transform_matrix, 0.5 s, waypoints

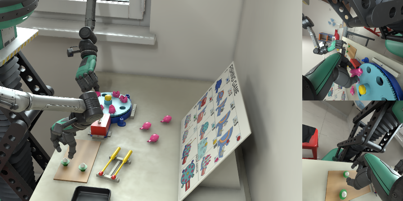R 252 -181 835, 1 1 -100, -89 46 0, 20, tips 15 23 124, 16 71 125, 6 43 74, -10 40 66, -21 39 60. L 259 122 870, 50 -19 -84, 29 96 -4, 11, tips 15 -27 124, 15 -63 125, 7 -45 63, -11 -43 56, -22 -41 51. Base. Camera 597 -1025 1549, -9 86 -51, 99 14 5
right matrix: -0.464 -0.886 0.006 0.252 -0.886 0.464 0.008 -0.181 -0.010 -0.002 -1.000 0.835; gripper: 0.020; thumb: 0.015 0.023 0.124; index: 0.016 0.071 0.125; middle: 0.006 0.043 0.074; ring: -0.010 0.040 0.066; little: -0.021 0.039 0.060
left matrix: -0.814 0.290 0.503 0.259 0.224 0.956 -0.190 0.122 -0.536 -0.042 -0.843 0.870; gripper: 0.011; thumb: 0.015 -0.027 0.124; index: 0.015 -0.063 0.125; middle: 0.007 -0.045 0.063; ring: -0.011 -0.043 0.056; little: -0.022 -0.041 0.051
base: 0.000 0.000 0.000

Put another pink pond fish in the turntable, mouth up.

right matrix: -0.464 -0.886 0.006 0.253 -0.886 0.464 0.008 -0.182 -0.010 -0.001 -1.000 0.835; thumb: 0.015 0.022 0.124; index: 0.015 0.071 0.125; middle: 0.006 0.044 0.075; ring: -0.010 0.040 0.067; little: -0.021 0.039 0.059
left matrix: -0.783 0.329 0.528 0.253 0.257 0.944 -0.207 0.124 -0.567 -0.027 -0.824 0.855; gripper: 0.000; thumb: 0.015 -0.038 0.122; index: 0.016 -0.053 0.122; little: -0.021 -0.041 0.052
